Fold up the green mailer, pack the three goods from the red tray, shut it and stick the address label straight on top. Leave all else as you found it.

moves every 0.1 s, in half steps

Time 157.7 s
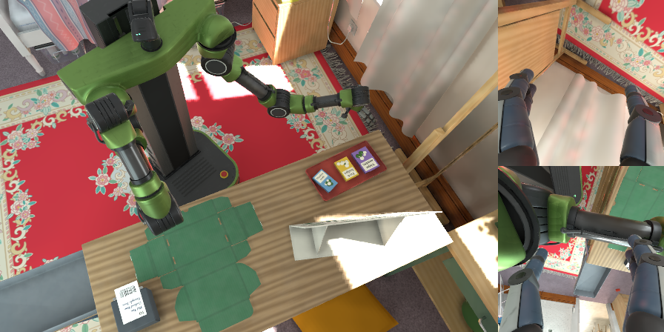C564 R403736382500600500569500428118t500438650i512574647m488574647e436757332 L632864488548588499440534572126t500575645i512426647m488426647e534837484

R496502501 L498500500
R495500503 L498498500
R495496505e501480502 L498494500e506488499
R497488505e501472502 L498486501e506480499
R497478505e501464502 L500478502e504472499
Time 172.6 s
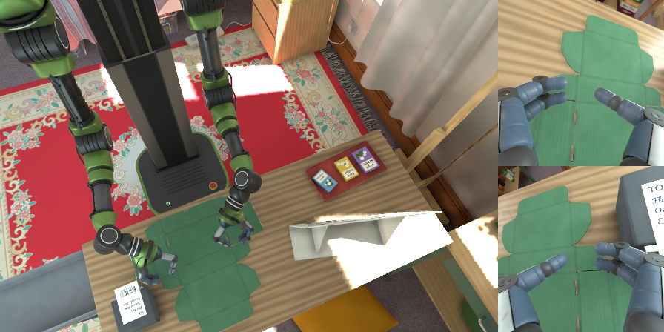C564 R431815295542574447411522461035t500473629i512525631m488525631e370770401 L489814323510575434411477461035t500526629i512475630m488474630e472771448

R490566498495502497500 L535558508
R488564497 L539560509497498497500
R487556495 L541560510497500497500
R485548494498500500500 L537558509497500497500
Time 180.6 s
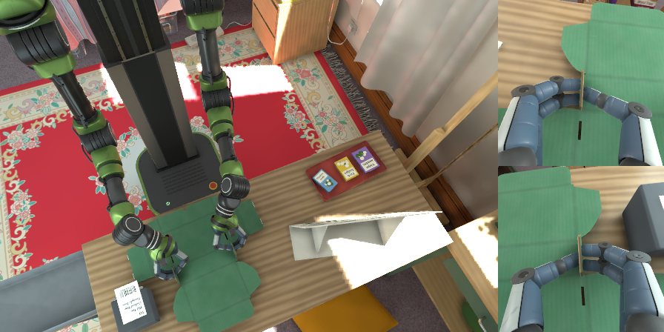C564 R439814297527575439409501460000t500493628i512507630m488507630e373771403 L488814319527574438408499460000t500508628i512493630m488493630e470770445

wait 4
R501500502 L500500502
hold
hold
hold
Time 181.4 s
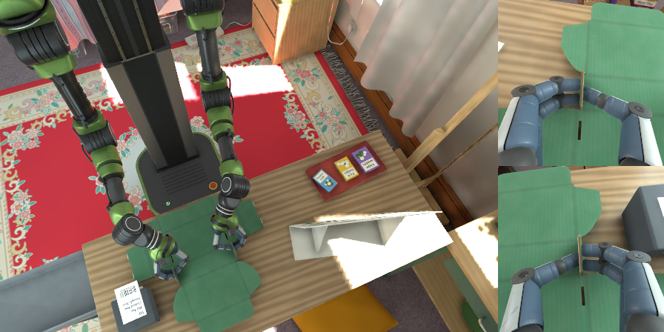C564 R439814297527575439409500460000t500493628i512507630m488507630e373771403 L488813319527574438408499460000t500508628i512493630m488493630e470770445

hold
B493505500
B482514499
L501498506500500500500 B470524498
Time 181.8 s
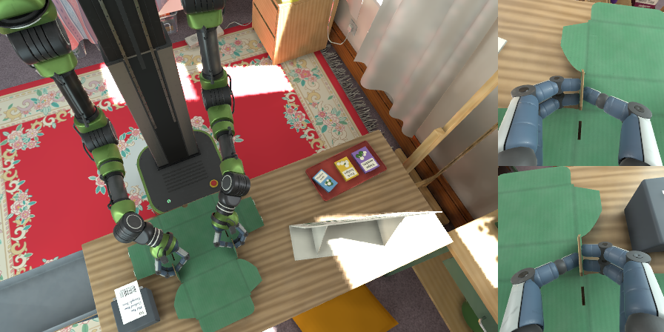C564 R440815301527575440408501460000t500493628i512507630m488507630e374771407 L488814322527574439408500460000t500508628i512493630m488493630e471771449

R503494515 B462530498
B460531499
B466527499
B478518499
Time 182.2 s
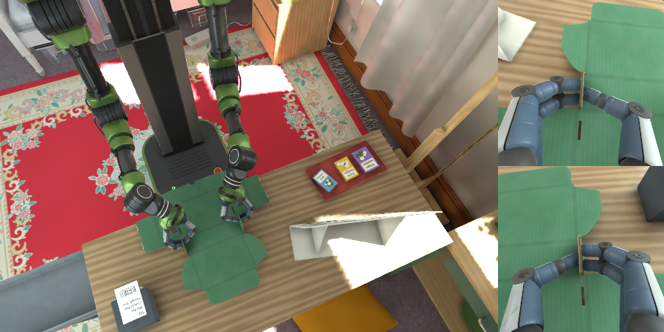C564 R445812324527574438408500460000t500493628i512507630m488507630e379771427 L494812345526574438408499460000t500508628i512493630m488493630e476771468

L497510485
hold
hold
hold
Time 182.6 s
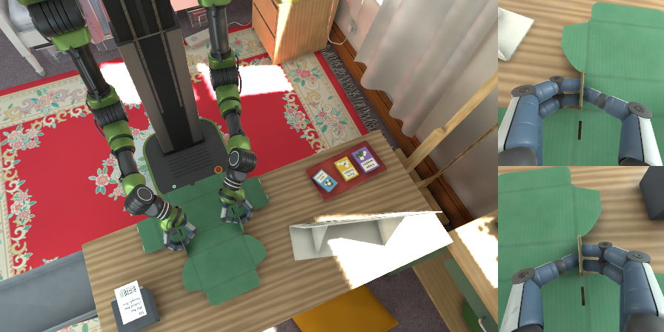C564 R444815321527575440408501460000t500493628i512507630m488507630e380771429 L493814342526574439408500460000t500508628i512493630m488493630e477770469

hold
hold
hold
hold
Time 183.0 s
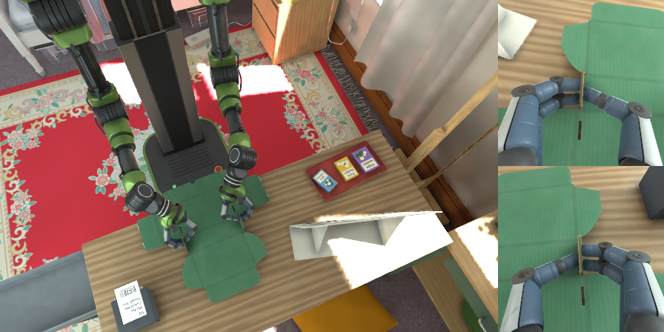C564 R445813323527574439408500460000t500493628i512507630m488507630e379771429 L494813344526574438408499460000t500508628i512493630m488493630e477770470

hold
hold
hold
hold
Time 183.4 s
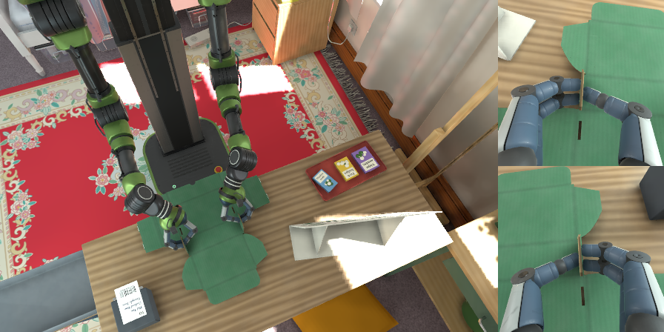C564 R445814322527575439408501460000t500493628i512507630m488507630e380771429 L493813343526574438408500460000t500508628i512493630m488493630e477770469

R510498537 L510500537
R519502568 L517504566
R523510584 L522512581
R521518575498502500500 L518520572500502500500
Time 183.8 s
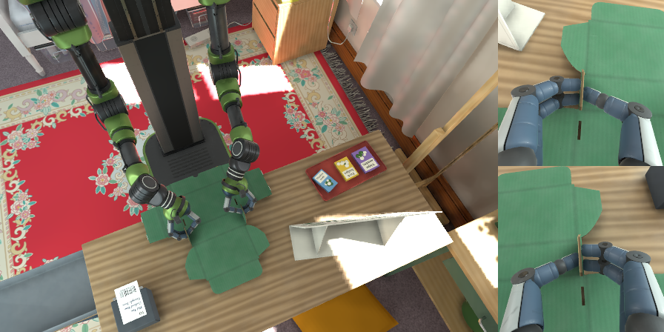C564 R447814332527575439408500460000t500493628i512507630m488507630e378772435 L496814353526574438408499460000t500508628i512493630m488493630e476772477

R515534551 L513536548i500507497m500509495
R508548527 L507548524
R504550509 L502552507
R500544502t500507497i500493497m500494497 L500544502t500493496i500505498m500507496
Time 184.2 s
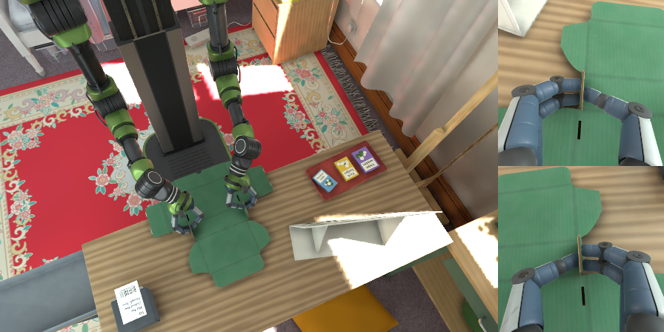C564 R449821337526574438408500461000t500493628i512507630m488507630e376773440 L497821357526574438408500461000t500508628i512493630m488493630e475773481

R500528502t500502499i500498499m500498499 L500528502t500498499i500502499m500502499
Rt500499500i500501500m500501500 Lt500501500i500499500m500499500
Rt500498499i500502500m500502500 Lt500502500i500498500m500498500
Rt500497499i500503499m500503499 Lt500503500i500497500m500497500
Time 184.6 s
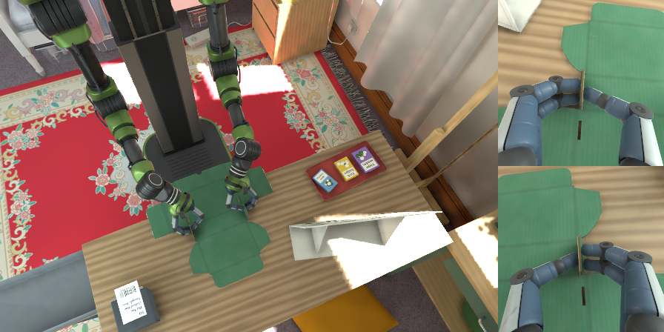C564 R449824337526574438408500461002t500490629i512509631m488509630e376773440 L497824358526574438408500461002t500510629i512491630m488491631e475773481

Rt500496499i500504499m500504499 Lt500504500i500496500m500496500
Rt500494500i500505500m500505500 Lt500506500i500494500m500494500
Lt500504500
Rt500497501
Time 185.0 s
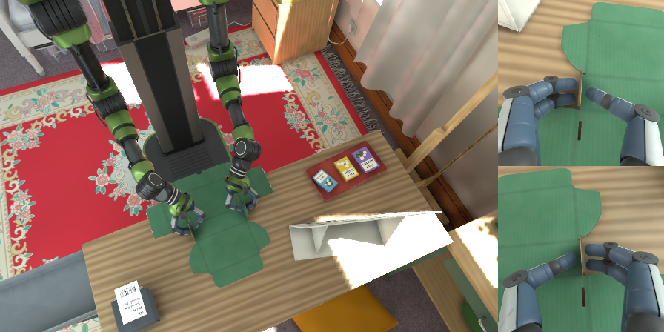C564 R449824337526574438408500461012t500485629i512514630m488514630e376773440 L497824357526574438408500461013t500515629i512486630m488486631e475773481

hold
R500498502t500495501i500505501m500505501 L500498502t500505501i500496501m500495500
R500480500t500487500i500513500m500513500 L500480500t500513501i500487501m500487500
R500458500i500513500m500513500 L500458500
R500432500m500509500 L500432500i500491500m500491500
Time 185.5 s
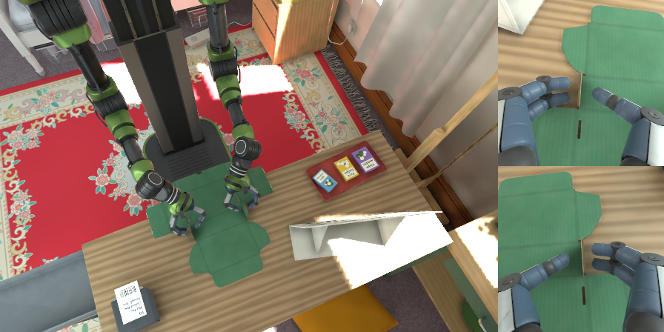C564 R449821337527574438408501461033t500474629i512524631m488524630e376773440 L497821357526574438408500461033t500526630i512476631m488476631e475773481

R500422502 L500422502
R500440502 L500440502
R498468501 L500468502
hold
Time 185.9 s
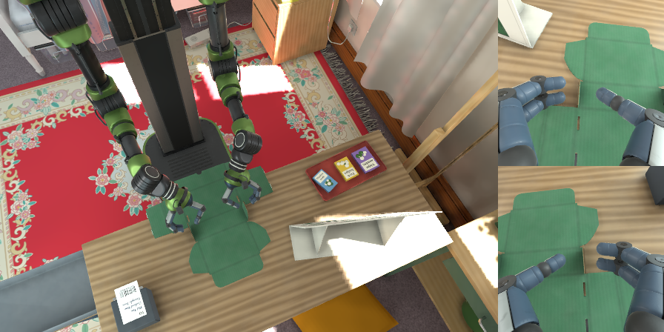C564 R449810337527574438408500461039t500471629i512528631m488528631e376773440 L497810358526574438408500461040t500529630i512472631m488472631e475773482

hold
hold
hold
R500496502 L498496501
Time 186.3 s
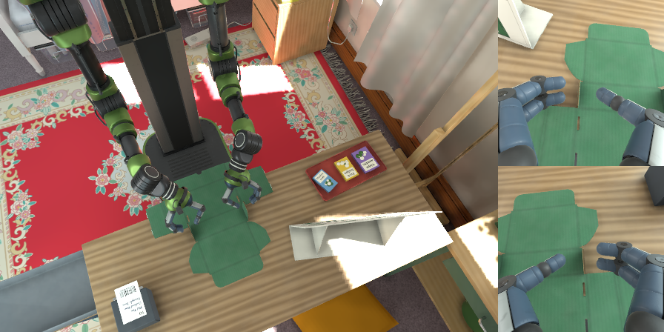C564 R449810337526574438408500461040t500471629i512528631m488528631e376773440 L497810357526574438408500461040t500529630i512472631m488472631e475773482

R500484502e503482497 L498482501e500482498
R500466502e503464497 L498466501e500464498
R500452502e503448497 L500450502e501448496
R500448502e503444497 L500448502e501444496
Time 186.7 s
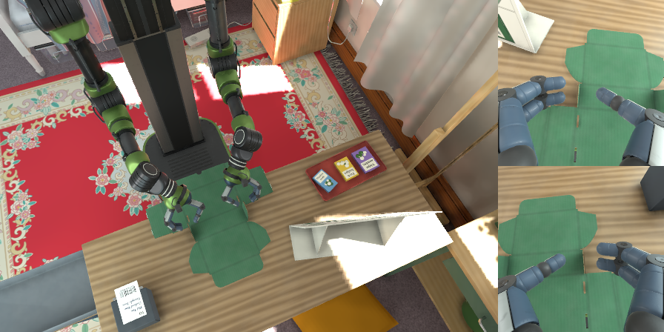C564 R449804337526574438408500461040t500471629i512528631m488528631e376769440 L497804357526574438408500461040t500529630i512472631m488472631e475769482

R500454502e503448497 L500454502e501448496
R500470502e503464497 L500470502e501464496
hold
hold
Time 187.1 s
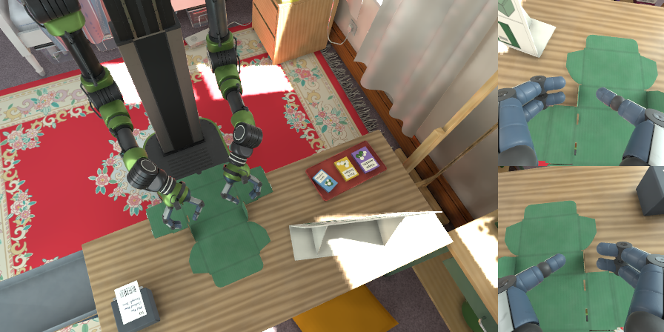C564 R449799337526574439408500461040t500471629i512528631m488528631e376762440 L497799357526574438408500461040t500529630i512472631m488472631e475762482

hold
hold
Lt500504503i500497503m500497503
Lt500516512i500485512m500486512
Lt500532516i500469516m500469516
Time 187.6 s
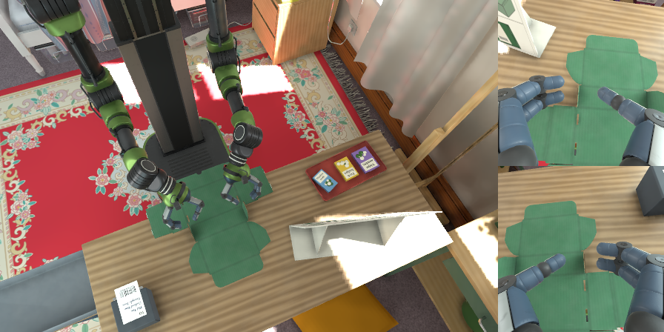C564 R449799337526574438408500461040t500471629i512528631m488528631e376762440 L497799357526574438408500461050t500534635i512467636m488467635e475762482

Lt500536512i500461511m500461511
Lt500529504i500474505m500473505
hold
Lt500508499i500494499m500494499
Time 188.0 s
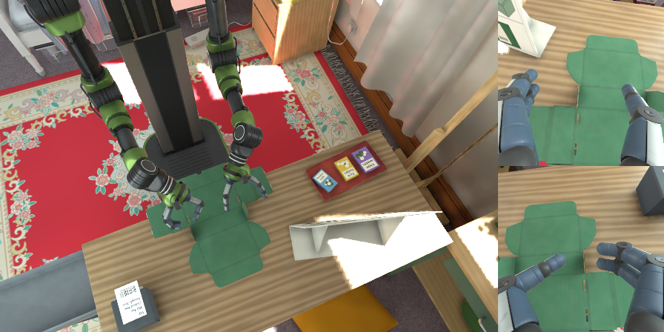C564 R449799337526574438408500461040t500471629i512528631m488528631e376762440 L497799357526574438408500461125t500572646i512430647m488430647e475762482

Lm500496499
Lt500501500
Rt500496504i500503504m500503504 Li500498500
Rt500484513i500515512m500515512
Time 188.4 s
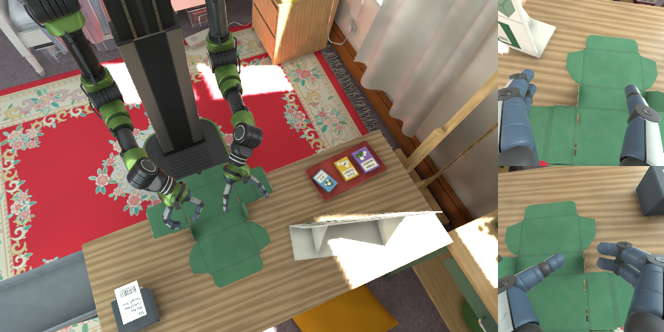C564 R449799337526574438408500461044t500469632i512530633m488530633e376762440 L497799357526574438408500461126t500575646i512426646m488426646e475762482

Rt500468517i500531516m500531516
Rt500464512i500539511m500539511
Rt500471504i500526505m500526505
hold
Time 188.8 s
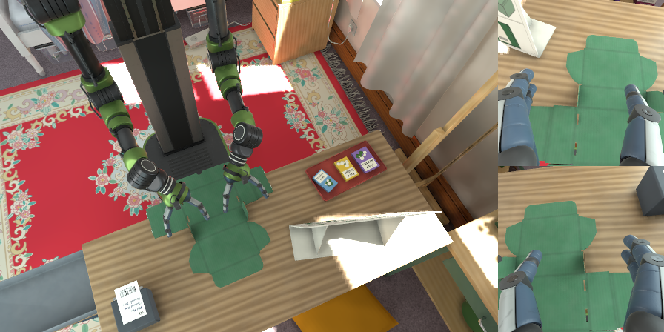C564 R449799337526574438408500461123t500429646i512569647m488569647e376762440 L497799357526574438408500461126t500575646i512426647m488426646e475762482

Rt500493499i500506499m500506499
hold
R500502502500500502500t500501499i500500499m500500499 Lt500499500i500502500m500502500
R495514530497494512500t500510500i500490500m500490500 L470510505519500507500t500490500i500510500m500511500
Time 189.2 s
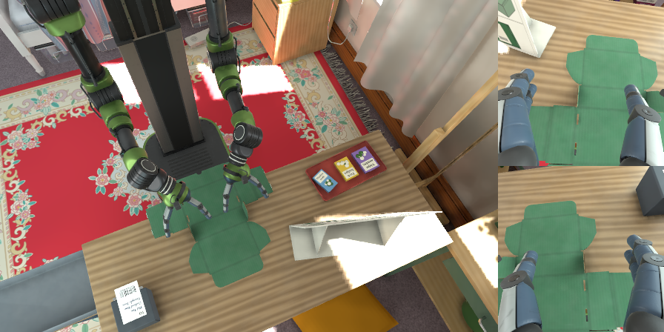C564 R449799337526574438408500461126t500427646i512571647m488571647e376762440 L497799357526575438408500461126t500574646i512428647m488428647e475762482

R490532568496484526500t500512500i500488500m500488500 L429524512545500517500t500488500i500512500m500512500
R482550601493474537500t500512500i500488500m500489500 L395534518566500526500t500489500i500511500m500511500
R479554612492470543500t500511500i500489500m500489500 L379538523575500530500t500490499i500510499m500511499
R475556615491470545500t500511500i500490500m500490500 L386538522573500530500t500490500i500511500m500512500
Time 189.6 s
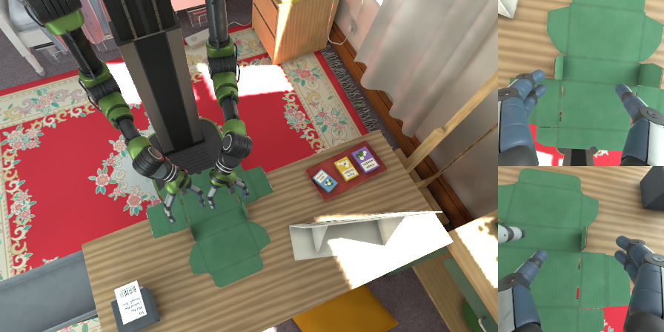C564 R446806353519576438417479449097t500442646i512556647m488556647e372763448 L480805361513594469408500461099t500559646i512443647m488444646e475760472

R475554615493470546500t500502500i500498500m500498500 L401536519566500526500t500489500i500511500m500511500
R473552613493470546500t500499500i500500499m500500499 L424536515551500520500t500496500i500505500m500506500
R473550613493470546500t500501500i500499500m500499500 L446534512536500515500t500496500i500504500m500503500
R472550610493470548500t500510500i500492500m500492500 L468532507522500509500i500501500m500502500
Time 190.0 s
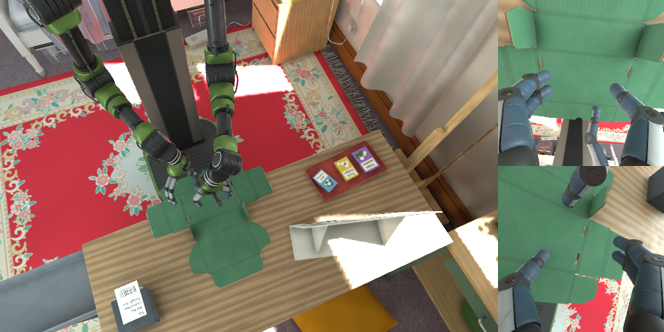C564 R441815371509577437435457437091t500445646i512553646m488553647e365762456 L467811364502600497408501461084t500551646i512450647m488451646e475756459

R470548610493470548500t500499499i500499500m500499500 L483530504t500500499m500501500
R468544608493470546500t500501500i500498500m500498500 L493528502t500498500i500502500m500503500
R468544608493470546500t500499500i500501500m500501500 L498528501t500491500i500508500m500508500
R469542604491470545500 L500530500t500498500i500501500m500499500
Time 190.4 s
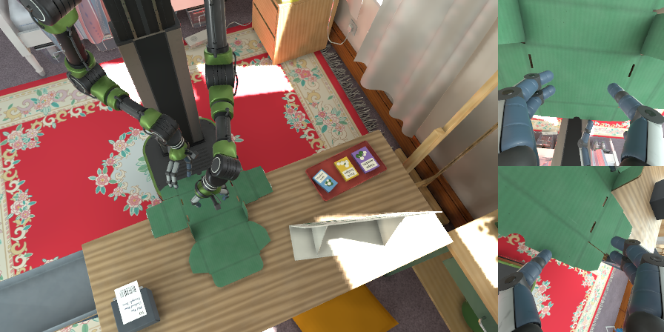C564 R435822390500575434462439431086t500448646i512550647m488550647e357761460 L466815364501600500408501461074t500546646i512455647m488456646e475755457

R472544600492468543500 L502530500m500497500
R477548589489464538500 L502530500m500496500
R486556575486460532500 L500528502t500502500
R501568558482450523500 L500530502
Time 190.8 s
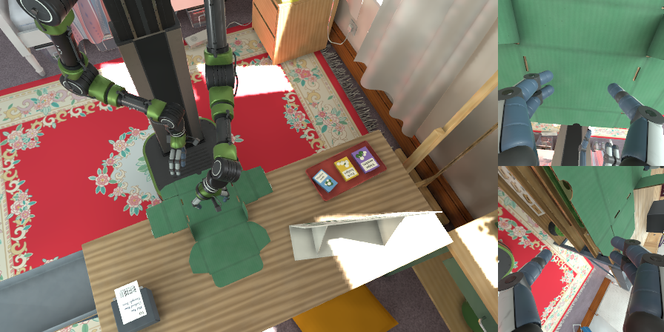C564 R432830404498569428491428431085t500448646i512550647m488550647e351761457 L466820364501600500408501461079t500549645i512452647m488453646e475754456

R513580540480442514500 L500530502
R525590524478434505500 L500530500
R532594514477430501500 L500528500
R527576506482444498500 L500522500
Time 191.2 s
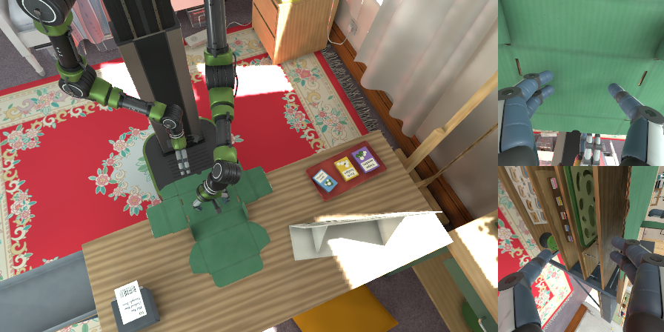C564 R436844407524560423518420443085t500448646i512550647m488550647e350760455 L466825364501600500408501461080t500549646i512452647m488453646e475754455

R518546504490466498500
R507518504
hold
hold
hold
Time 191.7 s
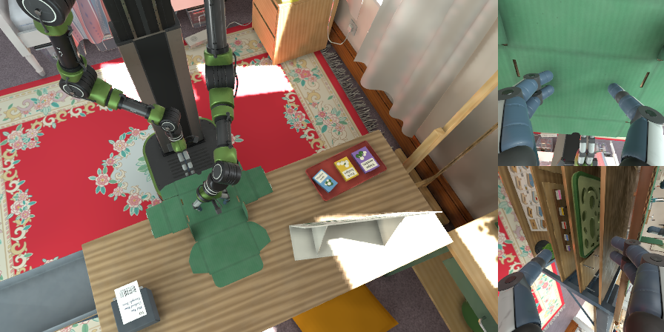C564 R438848408532557425523418447085t500448646i512550647m488550647e351761454 L466826364501600500408501461080t500549646i512452647m488453646e475754455

hold
hold
R500504500
hold
R500504500
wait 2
R508502483 L500510500
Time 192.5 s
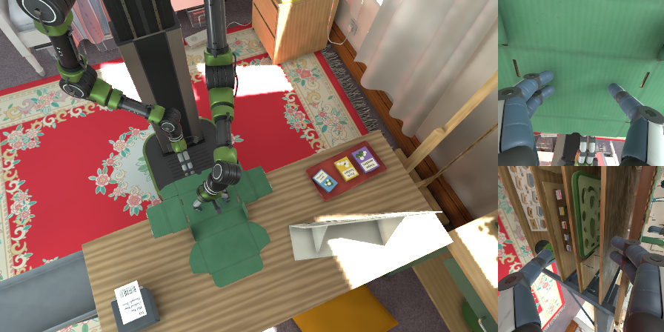C564 R438848408532558425523418447085t500448646i512550647m488550647e351761454 L466826364501600500408501461080t500549646i512452647m488453646e475754455

R514504466 L500520500
R519504453 L500526498
R519500453 L502528499
R513484472 L502520499
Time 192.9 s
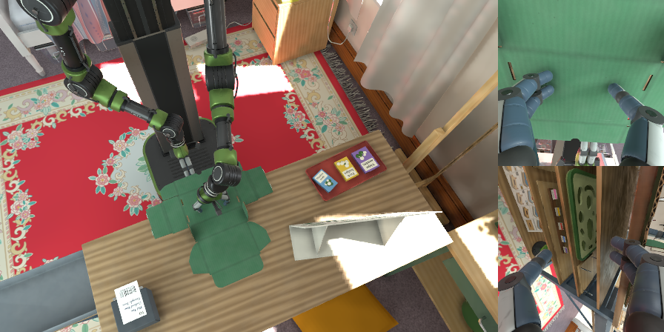C564 R441848400532558425523418447085t500448646i512550647m488550647e355761455 L466828363501600500408501461080t500549645i512452647m488452646e475753454

R504464491
R498448500
R495442495m500502500
R495442485i500503500
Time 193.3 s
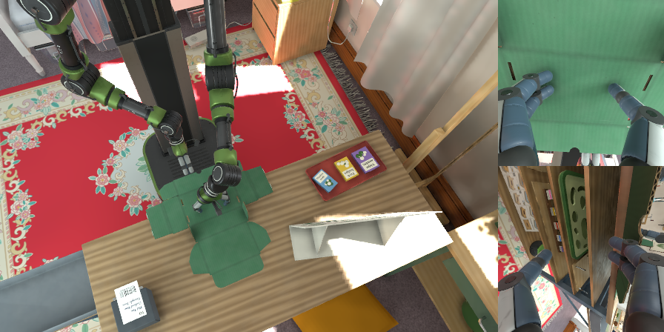C564 R440840400532558425523418447082t500448646i512547647m488547647e352761457 L466828363501600500408501461080t500549645i512452646m488452646e475753453

R500444473i500504499m500504499 L501520504
R507450463504500501500i500505499m500505499 Lm500499501
R513456456507500504500i500506499m500506499
R518466451515500508500m500506499
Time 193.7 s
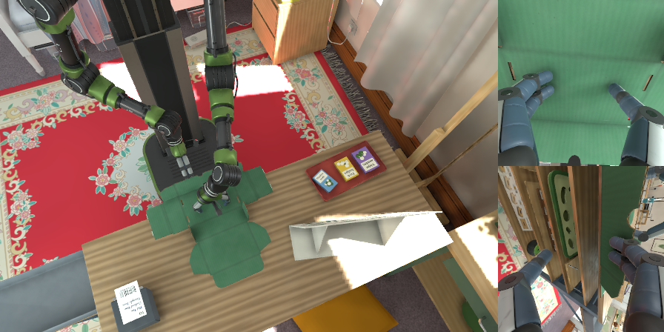C564 R441831394532560427524420445083t500448646i512548647m488548647e352761458 L466828363501600500408501461080t500549645i512452646m488452646e475753453

R520472449522500509500i500506500
R523484448526500510500m500507500
R522494450528502511500i500507500m500507500
R521506454528502511500
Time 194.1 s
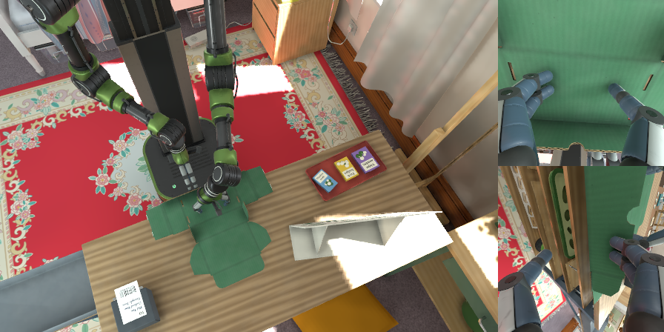C564 R444829387528572436529430434085t500448646i512549647m488550647e361762456 L466828363501600500408501460080t500549645i512452647m488452646e475753453

R518514459524502510500i500507500m500506500 Lt500499501
R513514472517500508500i500506499
Lm500498501
R504508493505500503500 Li500501500
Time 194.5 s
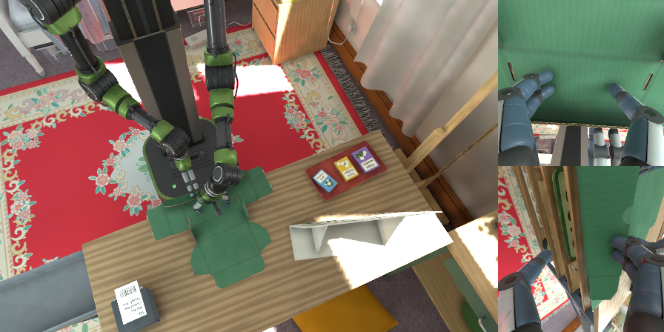C564 R446829383525578442531437429088t500448646i512552646m488553646e368763452 L466828363501600499408500460080t500549646i512452647m488452646e475753453

Rm500501500
Rm500501500
Ri500501500
Ri500501501m500500501
Ri500500501
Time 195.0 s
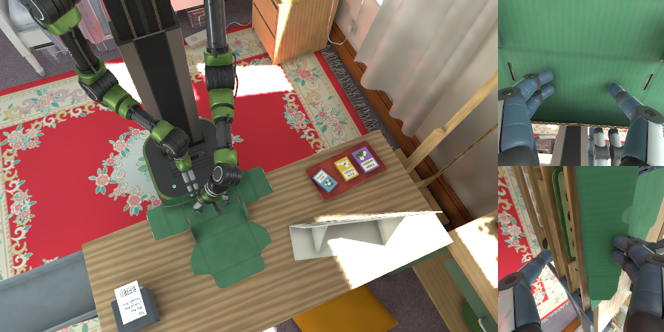C564 R446829383525578442531437429088t500448646i512554646m488553646e369763452 L466828363501600499408500460080t500549646i512452647m488452647e475753453

Ri500499501m500499501
hold
Ri500499501 Lm500498501
Ri500498501m500499501
hold
Ri500498501m500498500
Ri500497501
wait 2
R503520497i500497501 L500522508
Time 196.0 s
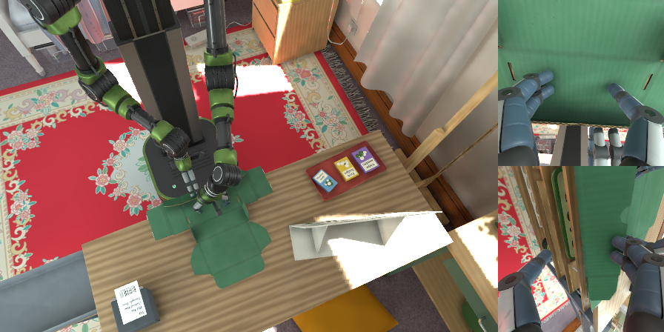C564 R446829383525578442531437429087t500448646i512552647m488551646e369763452 L466828363501600499408501460080t500549646i512452647m488452647e475753453

R503526497i500496501 L500524508
Lt500500499
Rm500497501
Ri500493501m500496501 Lm500497501
